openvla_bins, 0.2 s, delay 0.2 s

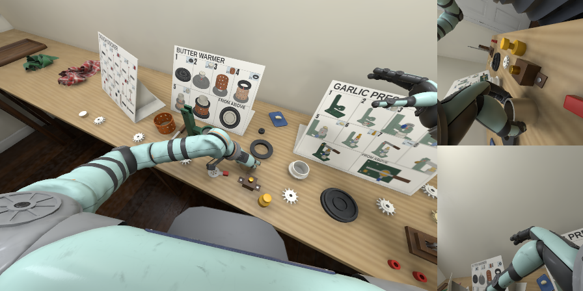R 331 -121 303, -89 -30 33, 42 -81 41, 81, tips 13 -10 103, 18 89 104, 3 90 105. L 111 64 578, 21 14 97, -90 -35 25, 41, tips 13 -12 104, 18 -66 105, 3 -65 105. Base. Camera 1457, -1 -56 -83

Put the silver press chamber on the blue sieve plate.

128 128 128 128 128 128 255 128 128 128 128 128 128 128 128 128 117 108 112 128 128 128 82 128 128 128 128 128 128 128 128 128 128 128 128
